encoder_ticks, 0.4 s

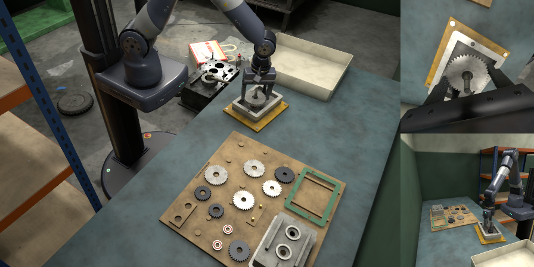R joints -23 43 91 0 46 78, 471 176 85, 0 -1 -100, -81 -58 1, 83. Torso joints 520. Base. Camera 800 -662 811, -39 56 -73, 82 58 0
1784,2535,3083,2044,2575,2936,83,520,0,0,2048

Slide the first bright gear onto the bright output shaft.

1783,2566,3085,2043,2543,2937,73,521,0,0,2048
